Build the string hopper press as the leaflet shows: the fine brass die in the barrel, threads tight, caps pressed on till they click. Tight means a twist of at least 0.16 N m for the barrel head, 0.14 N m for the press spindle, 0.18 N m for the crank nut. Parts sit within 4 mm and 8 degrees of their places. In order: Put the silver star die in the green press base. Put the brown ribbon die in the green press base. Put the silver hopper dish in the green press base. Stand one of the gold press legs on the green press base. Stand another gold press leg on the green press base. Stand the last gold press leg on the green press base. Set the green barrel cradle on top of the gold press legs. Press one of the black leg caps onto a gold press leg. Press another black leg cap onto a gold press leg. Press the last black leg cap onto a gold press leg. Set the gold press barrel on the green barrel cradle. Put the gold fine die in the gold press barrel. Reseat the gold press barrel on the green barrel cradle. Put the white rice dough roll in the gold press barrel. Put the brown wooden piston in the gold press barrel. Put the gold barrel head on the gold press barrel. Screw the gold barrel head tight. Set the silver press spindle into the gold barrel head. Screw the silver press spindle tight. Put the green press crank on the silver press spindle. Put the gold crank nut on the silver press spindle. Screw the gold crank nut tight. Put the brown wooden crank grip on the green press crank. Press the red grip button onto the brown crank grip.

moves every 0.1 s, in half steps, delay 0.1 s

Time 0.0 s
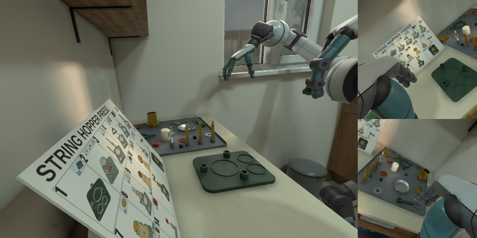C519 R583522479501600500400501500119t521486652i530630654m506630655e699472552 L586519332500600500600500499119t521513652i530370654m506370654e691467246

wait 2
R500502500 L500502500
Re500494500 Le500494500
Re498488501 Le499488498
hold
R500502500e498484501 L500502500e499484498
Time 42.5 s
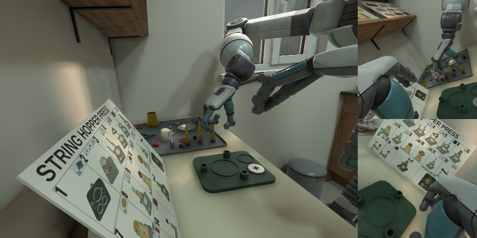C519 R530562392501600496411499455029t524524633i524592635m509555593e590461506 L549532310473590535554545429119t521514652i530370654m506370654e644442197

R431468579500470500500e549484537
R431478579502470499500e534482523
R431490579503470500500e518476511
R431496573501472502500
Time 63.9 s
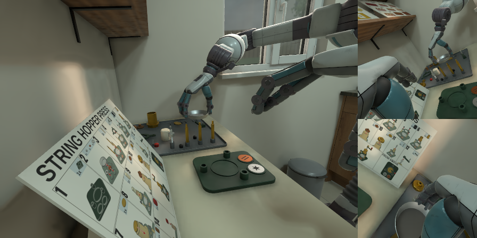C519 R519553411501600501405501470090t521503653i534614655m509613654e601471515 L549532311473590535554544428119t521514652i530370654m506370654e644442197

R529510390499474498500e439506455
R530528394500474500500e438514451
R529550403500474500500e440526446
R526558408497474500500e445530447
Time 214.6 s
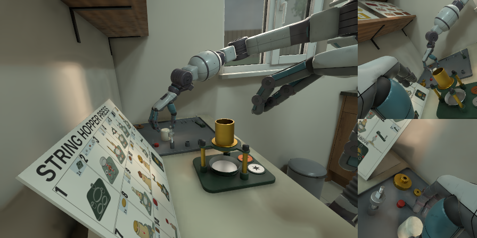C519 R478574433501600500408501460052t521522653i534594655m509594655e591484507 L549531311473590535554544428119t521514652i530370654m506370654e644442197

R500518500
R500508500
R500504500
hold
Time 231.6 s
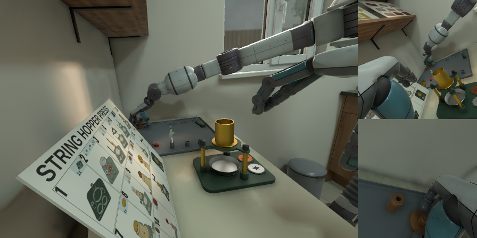C519 R432591485500600500404500529030t524524633i525592635m509555593e566501472 L549532311473590535554544428119t521514652i530370654m506370654e644442197

hold
Ri500495500
Ri500497499m500500498
Rt501507498i501494498m500499496
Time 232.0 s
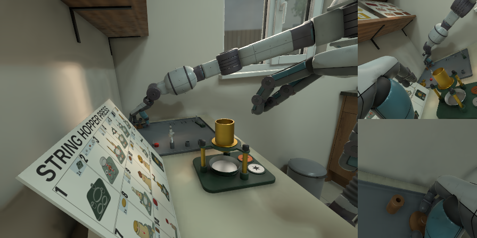C519 R432590485501600500404501529025t524526634i525589635m509555593e566501471 L549532311473590535554544429119t521514652i530370654m506370654e644442197

R500500500t501511497i501491497
Rm500500496
R500498500t501512497i502489497m500500496
R500486500500498500500i502489496m500500496
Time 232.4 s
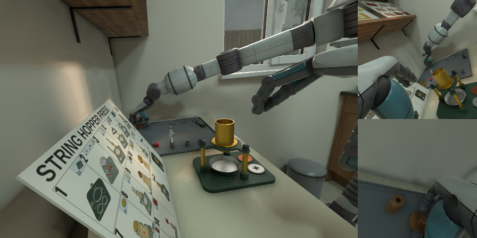C519 R432590485501600500404501529024t524527634i525589635m509554589e566501471 L549531311473590535554544428119t521514652i530370654m506370654e644442197

R502470499m500500496
R505452496500494500500t501508497i501492497m500500496
R512444487500492500500t500506498i500495498m500500496
R532448464500488500500m500500496
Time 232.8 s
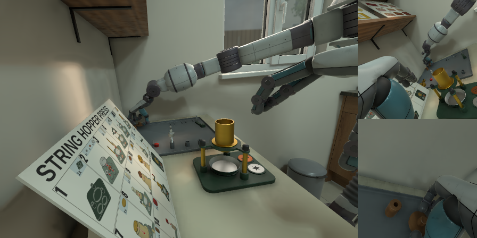C519 R432583484501600500403501526024t524527634i525589635m509554583e568496478 L549532311473590535554544429119t521514652i530370654m506370654e644442197

R552458438500486500500i501494498m500500496e546458580
R566468424499484498500t501507498i501493498m500501497e547462575
R569466415499482498500t501508497i501492497e545466564
R574472414497482497500t501510497i501491497m500501499e542474554
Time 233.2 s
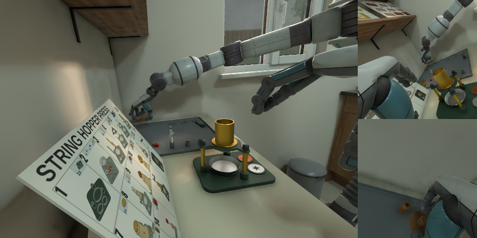C519 R443574472500600501401500516025t524527634i525589635m509555579e578488494 L549531311473590535554544429119t521514652i530370654m506370654e644442197

R571468414497482497500t501511497i502490497
R571470414497482497500i502489496
R571468414499482498500t501512496
R571466414499482498500e524480527
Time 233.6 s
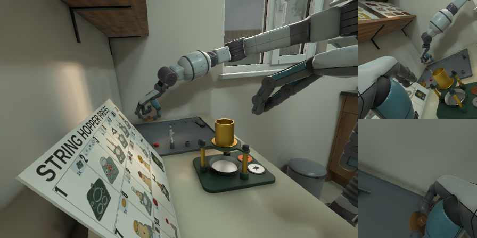C519 R458568454500600501400500504025t524527634i525589635m509556578e586484502 L549532311473590535554544429119t521514652i530370654m506370654e644442197

R571468414497482497500e518480521
R571470414499482496500e517484517
R570468412500482497500e513486512
R570470412499482498500e512488511
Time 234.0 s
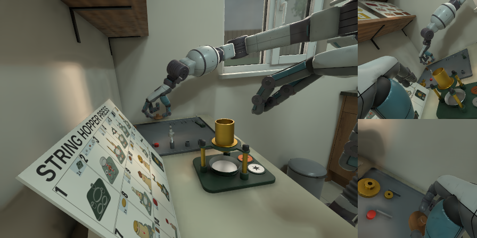C519 R473561436500600501400500491025t524527634i525589635m509556578e590480506 L549531311473590535554544428119t521514652i530370654m506370654e644442197

R571472414497482497500e505490506
R571470414500482497500e503488503
R571470414500482497500e497488500
R570470412499482498500e495490497
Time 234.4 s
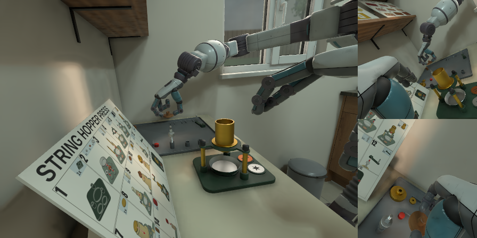C519 R488555419500600501402500479025t524527634i525589635m509556578e591478507 L549531311473590535554544428119t521514652i530370654m506370654e644442197

R571472414499484498500e492492494
R570466412499484498500e488490489
R571468414500482497500e482490486
R571472414500482497500e479490482
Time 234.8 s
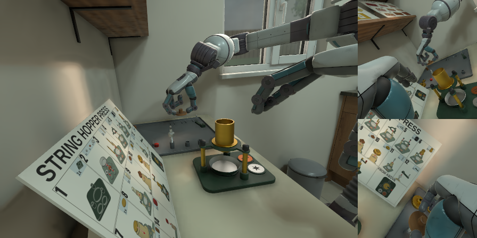C519 R503548401500600501405500467025t524527634i525589635m509556578e589476506 L549531311473590535554544428119t521514652i530370654m506370654e644442197

R571472414500482497500e476490479
R570472412499482498500e473490476
R571478414499482498500e469492471
R566484421499484498500e469494468
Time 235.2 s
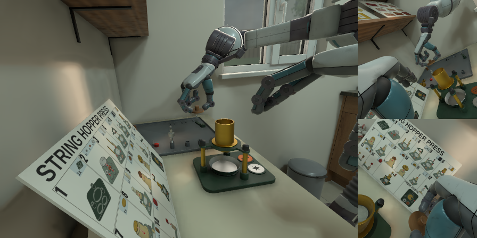C519 R518543383500600501411501455025t524527634i525589635m509556578e583474501 L549532311473590535554544428119t521514652i530370654m506370654e644442197

R559488427500486500500
R551498437502488499500
R545504448500490497500t500510497i501490497
R528514465499492498500t500509497i501491497
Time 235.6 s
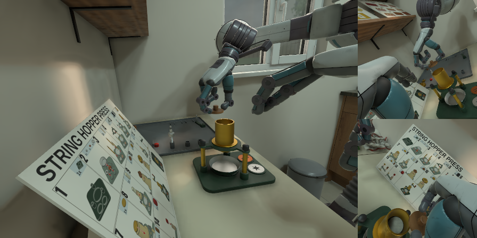C519 R530541368500600502415501447025t524527634i525589635m509556578e577475494 L549532311473590535554544428119t521514652i530370654m506370654e644442197

R515522481t500505498i500495498
R508518493
hold
Rt500506498i501494498
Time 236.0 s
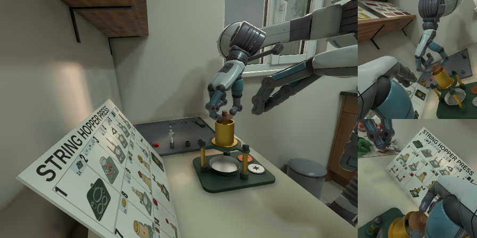C519 R533544365500600501417501445025t524527633i525589635m509556578e576477493 L549532311473590535554544428119t521514652i530370654m506370654e644442197

Rt500507498i501493498
Rt501509497i502491497
R499504498t501510497i502490497
R499506498497498500500t501511497i502489496
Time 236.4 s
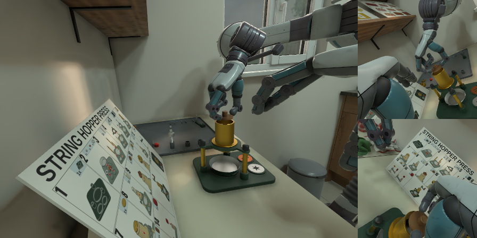C519 R533544365500600501417501445025t524527633i525589635m509556578e576477493 L549531311473590535554544429119t521514652i530370654m506370654e644442197

R499508498496498501500
R499508498497500503500
hold
R502504499498500501500
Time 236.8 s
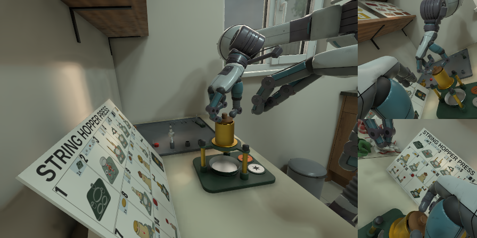C519 R533545364499600499417499444025t524527634i525589635m509556578e577479493 L549532311473590535554544428119t521514652i530370654m506370654e644442197

R500506500
R500508500e500498500
R500508500
R500508500
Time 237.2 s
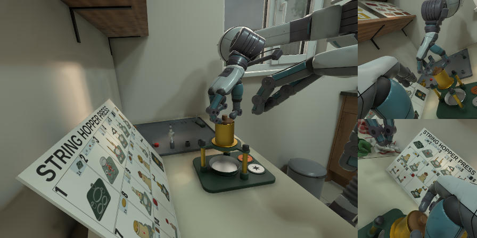C519 R533547364499600498417498444025t524527634i525589635m509556578e577479493 L549531311473590535554544428119t521514652i530370654m506370654e644442197

hold
R500500500
hold
hold
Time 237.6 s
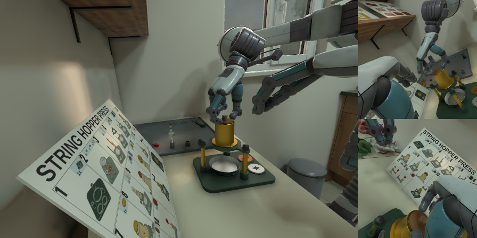C519 R533547364499600498417498444025t524527634i525589635m509556578e577479493 L549532311473590535554544428119t521514652i530370654m506370654e644442197

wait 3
Rt501506498i501494498
Rt500501500i500499500
Rt500499500i500501500
hold
Rt500498500i500502500
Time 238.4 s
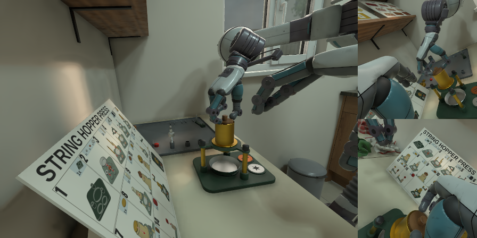C519 R533547364499600498417498444025t524527634i526589635m509556578e577479493 L549532311473590535554544428119t521514652i530370654m506370654e644442197

Rt500498500i500502500
Rt500497500i500504500
Rt500497500
Ri500501500
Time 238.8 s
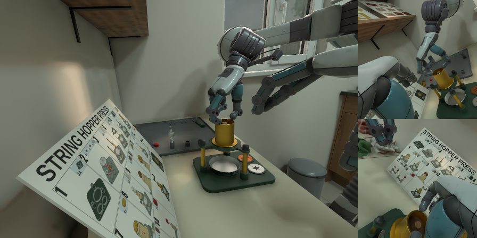C519 R533547364499600498417498444029t524524633i525592635m509556578e577479493 L549532311473590535554544428119t521514652i530370654m506370654e644442197

hold
Rt500499501
hold
R500496500
R500492500
R500488500t500501500i499500500m500499502
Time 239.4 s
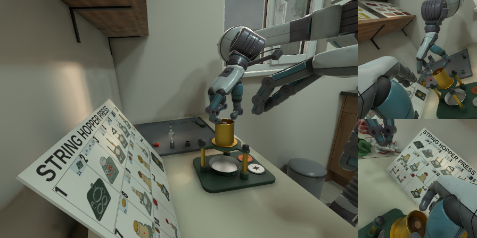C519 R533546364499600498417498444032t524522634i526593635m509556578e577478493 L549532311473590535554544428119t521514652i530370654m506370654e644442197

R501484502m500499507
R501484502t500501499m500499511
Rm500499509
Rm500500507
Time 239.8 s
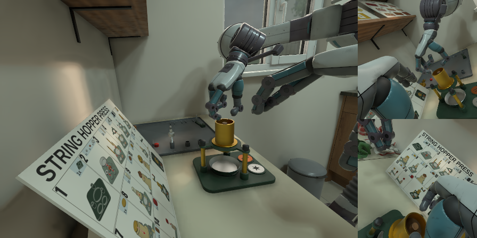C519 R533543364499600498417498444029t524523634i525593635m509554588e577477494 L549531311473590535554544428119t521514652i530370654m506370654e644442197

Rm500500504
hold
Rt500500501i500501502m500500502
Rt500495508i500508510m499502511
Rt500483518i502521518m498511536
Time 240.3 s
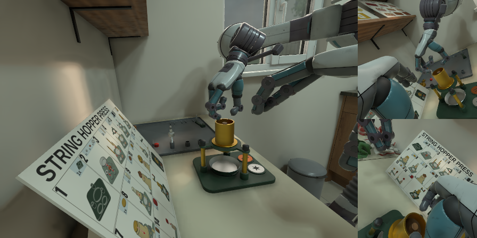C519 R533543364499600498417498444030t524523634i524594637m509554593e577477494 L549532311473590535554544429119t521514652i530370654m506370654e644442197

Rt502471518i504531516m499544556
Rt501469510i509527507m501570549
Rt498480502m502564525
Rt496492499m502536505
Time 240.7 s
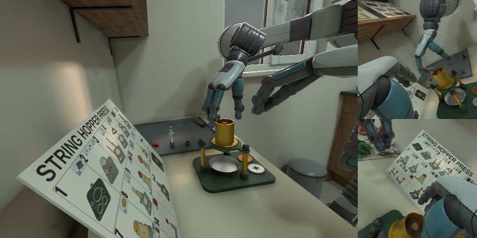C519 R533543364499600498417498444105t525492653i531628654m507606654e577477494 L549532311473590535554544428119t521514652i530370654m506370654e644442197

Rt497497499m501514499
hold
R503492503t499503501i501500500m500496500
R512478508500502500500t499508501i501497499m500490500
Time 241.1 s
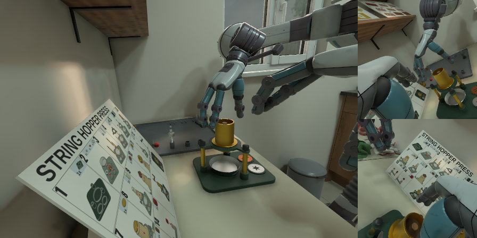C519 R533543364499600498417498444119t522487652i533625655m509630654e577477494 L549532311473590535554544428119t521514652i530370654m506370654e644442197

R527466519500506500500t499511501i501494499m500487500
R549468534500506500500t500511500i500493499m500488500
R562476552502506499500t500510500i500492499m500489500e546482550
R562486571502508499500t500511500i500491500m500495500e563484562
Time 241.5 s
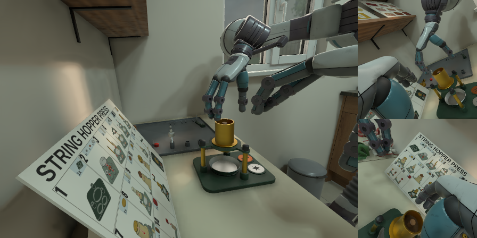C519 R540537369499600498415498447096t522499653i534617655m509615654e583474501 L549532310473590535554545429119t521514652i530370654m506370654e644442197

R537492582502508499500t500506500i500495500m500495500e573488569
R490498589502508499500t500505500i500495500m500496500e572494561
R441500581500508497500i500498500m500497500e555494542
R407504563500508497500t499500500i500499500e526496520
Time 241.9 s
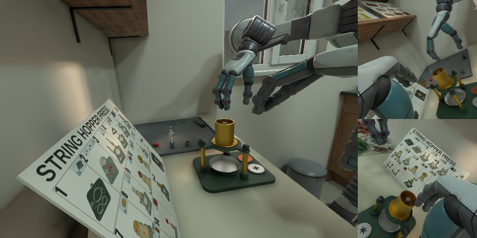C519 R543535386499600499412498452081t522507653i534609655m509608654e598473513 L550531311473590535554545429119t521514652i530370654m506370654e644442197

R394510545502508499500t500501500i500499500m500499500e499498498
R390520532502508499500t500507500i500496500m500496500e481504487
R389522525501510502500t500501500i500499500m500499500e473506481
R389528522501510502500e465512472
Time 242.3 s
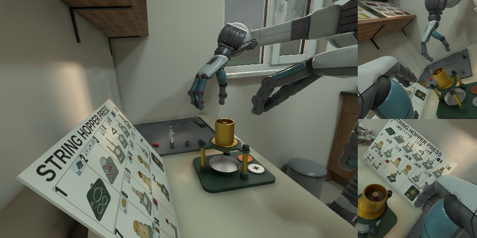C519 R522538395501600499410500457075t521511653i534607655m509606654e595473511 L549532310473590535554544429119t521514652i530370654m506370654e644442197

R388526518501508502500i500501500e461510468
R387528514500508503500e457510463
R389532510501510502500e453514459
R387530508501510502500e452514454
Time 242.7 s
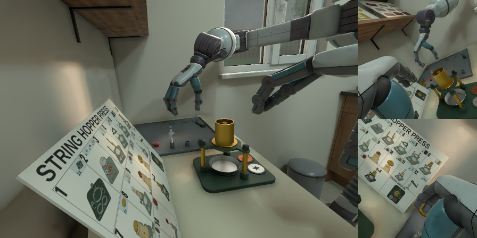C519 R499544399501600499407501463077t521509653i534607655m509607654e586475503 L549532311473590535554544428119t521514652i530370654m506370654e644442197

R388528505500508503500e452514449
R388532503500508503500e451516444
R392540501501508502500e450520440
R398554502501508502500e452528439
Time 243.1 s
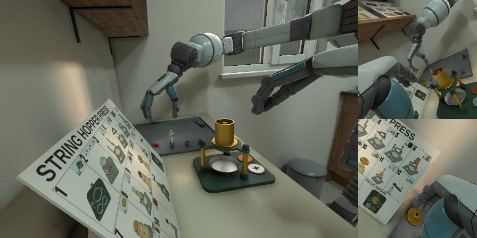C519 R475550400501600499405501469078t521509653i534607655m509607654e575478491 L549531311473590535554544428119t521514652i530370654m506370654e644442197

R411566501501508504500e457534442
R426574501501508504500e467538447
R445572501500508503500e471538451
R457566500500508503500
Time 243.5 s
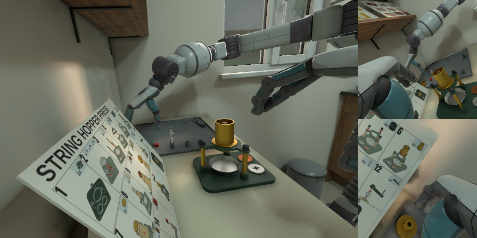C519 R458564401502600500404502474078t521509653i534607655m509607654e568485480 L549532311473590535554544428119t521514652i530370654m506370654e644442197

R470560499
R483548499
R492532499501502502500
hold
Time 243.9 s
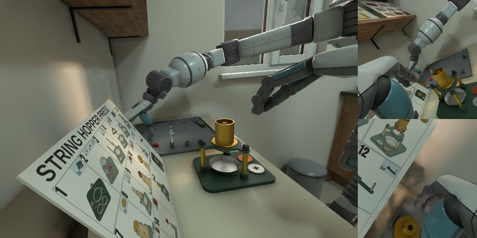C519 R452575401501600500403501476078t521509653i534607655m509607654e566491475 L549531311473590535554544428119t521514652i530370654m506370654e644442197

hold
R502500499
hold
hold
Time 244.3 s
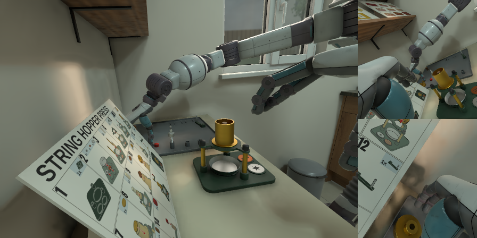C519 R452576401501600500403501477078t521509653i534607655m509607654e566491475 L549531311473590535554544428119t521514652i530370654m506370654e644442197

R499508498
R500518497
R502522499
R502518499500500503500
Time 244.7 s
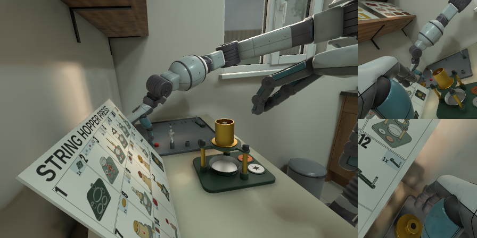C519 R452579400501600500403501477078t521509653i534607655m509607654e565493474 L549532311473590535554544428119t521514652i530370654m506370654e644442197

R500510500
hold
R500500500
hold
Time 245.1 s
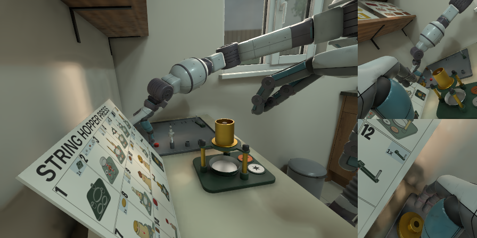C519 R452581400500600500403500477078t521509653i534607655m509607654e566494474 L549532311473590535554544428119t521514652i530370654m506370654e644442197

L500500500
R502500499502500499500
hold
R500504500
R500508500
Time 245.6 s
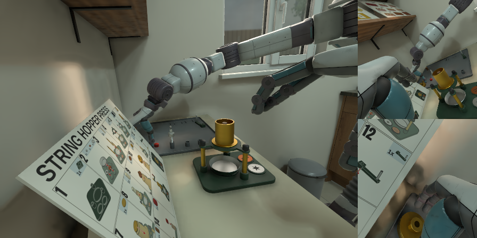C519 R452581400500600501403500477078t521509653i534607655m509607654e565494474 L549531311473590535554544428119t521514652i530370654m506370654e644442197

R500512500499500498500e497498497
R500510500
R498510501
R501510502
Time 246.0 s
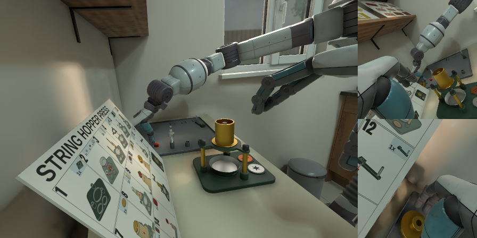C519 R452583400501600500403501477078t521509653i534607655m509607654e565494473 L549531311473590535554544428119t521514652i530370654m506370654e644442197

R501510502
R500510500
R500512500
R500510500
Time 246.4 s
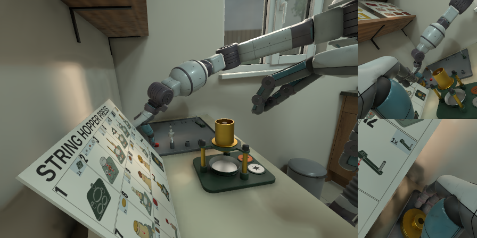C519 R453585400501600500403501477078t521509653i534607655m509607654e565495473 L549531311473590535554544428119t521514652i530370654m506370654e644442197

R500510500
R500500500
Rm500501501
hold
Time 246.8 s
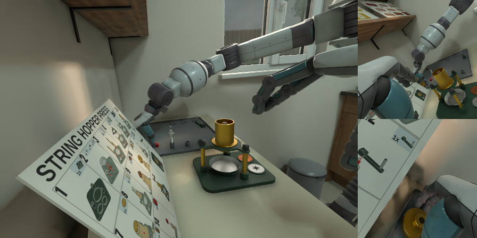C519 R453586400501600500403501477078t521509653i534607655m509607654e565495473 L549532311473590535554544429119t521514652i530370654m506370654e644442197

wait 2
Rm501502500
Rt500503500i500497500m500497500
R498500501t500505500i500495500m500495500
Ri500495500
Rt500504500i500495500m500495500
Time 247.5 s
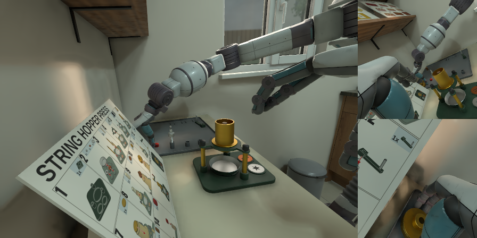C519 R452585400501600500403501477071t521512653i534604655m509604655e565495473 L549531311473590535554544428119t521514652i530370654m506370654e644442197

Rt500504500i500495500m500495500
Rt500504500i500495500m500495500
Rt500504500i500500501m500499500
R500500500t501500500i500499500m500499500
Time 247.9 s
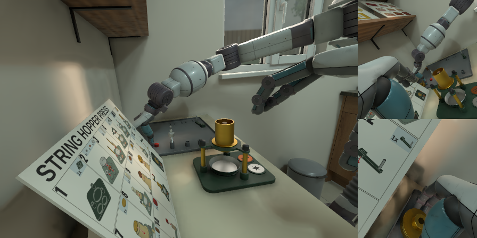C519 R452585401501600500403501477064t521516653i534600655m509600655e565495473 L549531311473590535554544428119t521514652i530370654m506370654e644442197

Rt501506499i500496499m500496499
Rt501513499i499492499m500493499
Rt501516498i499492499m500491498
hold
Rt500517498i499491499m500491498
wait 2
R500486500
R503470500500498500500
R510450499500494500500
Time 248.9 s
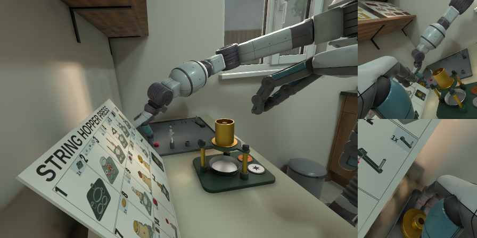C519 R452584400501600500403501477061t521517653i534598654m509598654e565494474 L549532311473590535554544429119t521514652i530370654m506370654e644442197

R521438500500492500500
R536424498500488500500e517458541
R547414499500486500500e522452547
R558410500500484500500e528452553
